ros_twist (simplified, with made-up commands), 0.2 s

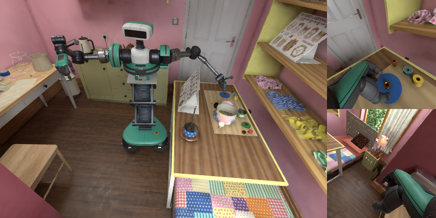R 416 -410 1205, -1 17 -99, 100 10 1, 39, tips 15 10 125, 15 83 126, 6 44 74, -10 40 66, -21 39 59. L 18 844 852, 15 37 -92, 92 -39 -1, 38, tips 15 -10 125, 15 -84 125, 6 -44 74, -10 -41 66, -21 -39 60. Base. Camera 1343 130 1705, -77 5 -64, 4 100 3

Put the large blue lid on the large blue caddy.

right_twist: {linear: {x: 0.000, y: 0.000, z: 0.000}, angular: {x: 0.00, y: 0.00, z: 0.00}}
right_gripper: {position: 0.039}
right_thumb: {thumb_x: 0.000, thumb_y: 0.000, thumb_z: 0.000}
right_index: {index_x: 0.000, index_y: 0.000, index_z: 0.000}
right_middle: {middle_x: 0.000, middle_y: 0.000, middle_z: 0.000}
right_ring: {ring_x: 0.000, ring_y: 0.000, ring_z: 0.000}
right_little: {little_x: 0.000, little_y: 0.000, little_z: 0.000}
left_twist: {linear: {x: -0.025, y: 0.026, z: -0.057}, angular: {x: 0.03, y: -0.01, z: 0.05}}
left_gripper: {position: 0.039}
left_thumb: {thumb_x: 0.000, thumb_y: 0.000, thumb_z: 0.000}
left_index: {index_x: 0.000, index_y: 0.000, index_z: 0.000}
left_middle: {middle_x: 0.000, middle_y: 0.000, middle_z: 0.000}
left_ring: {ring_x: 0.000, ring_y: 0.000, ring_z: 0.000}
left_little: {little_x: 0.000, little_y: 0.000, little_z: 0.000}
cmd_vel: {linear: {x: 0.000, y: 0.000}, angular: {z: 0.00}}
